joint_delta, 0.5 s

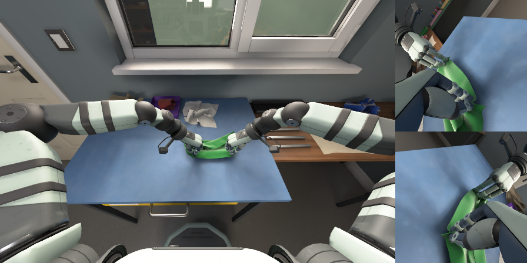R joints 123 51 56 111 40 -33 -107, 432 -149 853, -1 0 -100, 1 100 0, 0, tips 12 34 105, 17 44 106, 3 46 107, -10 38 102. L joints 116 31 65 109 33 -23 -91, 431 14 853, 0 0 -100, 0 100 0, 0, tips 12 -34 104, 19 -42 106, 4 -43 107, -11 -38 103. Torso joints 598. Base. Head 0 49. Camera 133 -1 1329, 66 0 -75, 0 -100 0

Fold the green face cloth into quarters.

R522496506497514481512500t502517493i500490496m501493496r500501500 L518500508496507482515500t502485494i498509497m500507497r500499500
